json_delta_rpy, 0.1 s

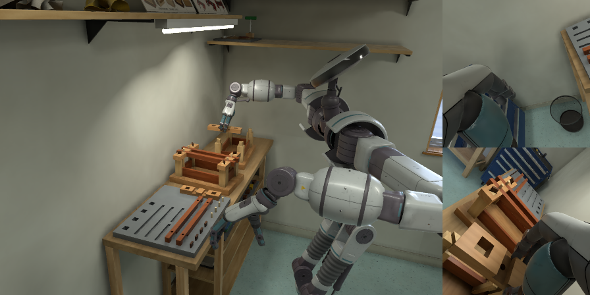R 484 -694 248, 21 -6 -98, 31 95 0, 43, tips 21 27 153, 30 89 154, 6 90 154. L 479 496 265, 0 0 -100, -100 0 0, 119, tips 22 14 152, 30 -130 154, 6 -130 154. Base. Camera 562 1358 920, -2 -93 -37, -100 2 2

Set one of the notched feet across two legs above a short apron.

{"right": {"position": {"x": -10.9, "y": -21.6, "z": -1.8}, "grip": 0.23}}
